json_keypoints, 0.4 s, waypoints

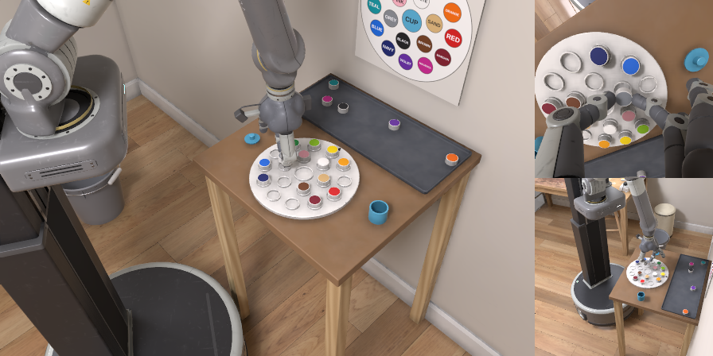R 478 73 859, 0 3 -100, 1 100 3, 23, tips 0 -24 176, 30 99 175, 0 22 178, -30 100 175. Base. Camera 312 -786 1687, 10 69 -72, 98 -21 -7
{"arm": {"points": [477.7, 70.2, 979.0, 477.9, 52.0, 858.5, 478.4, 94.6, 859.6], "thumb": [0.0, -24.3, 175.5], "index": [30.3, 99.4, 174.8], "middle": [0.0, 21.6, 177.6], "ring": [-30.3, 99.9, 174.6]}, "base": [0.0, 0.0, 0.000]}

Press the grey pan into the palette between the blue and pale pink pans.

{"arm": {"points": [477.9, 68.5, 963.7, 478.0, 58.4, 843.5, 478.2, 84.6, 844.1], "thumb": [0.0, -0.7, 166.0], "index": [30.3, 101.4, 173.8], "middle": [0.0, -12.4, 161.6], "ring": [-30.3, 100.9, 173.6]}, "base": [0.1, 0.0, 0.000]}
